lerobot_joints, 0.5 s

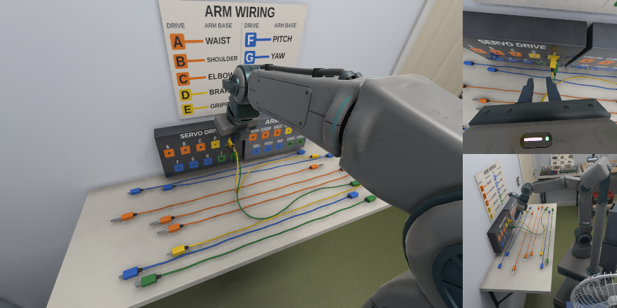R joints -33 -5 -6 101 3 53 -11, 477 218 175, 43 27 -86, 59 -81 4, 26. Torso joints 356. Base. Head 6 36. Camera 10 159 464, 81 9 -58, 11 -99 0
{"j1.pos": -32.5, "j2.pos": -4.8, "j3.pos": -5.8, "j4.pos": 101.1, "j5.pos": 2.7, "j6.pos": 53.3, "j7.pos": -11.0, "grip.pos": 23, "t1.pos": 355.7, "forward.pos": 0.0, "left.pos": 0.0, "turn_left.pos": 0.0, "pan.pos": 6.1, "tilt.pos": 35.6}

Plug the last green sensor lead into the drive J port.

{"j1.pos": -46.5, "j2.pos": -19.5, "j3.pos": -5.4, "j4.pos": 114.8, "j5.pos": 5.2, "j6.pos": 53.9, "j7.pos": -34.1, "grip.pos": 21, "t1.pos": 355.7, "forward.pos": -0.1, "left.pos": 0.0, "turn_left.pos": 0.0, "pan.pos": 6.1, "tilt.pos": 35.6}
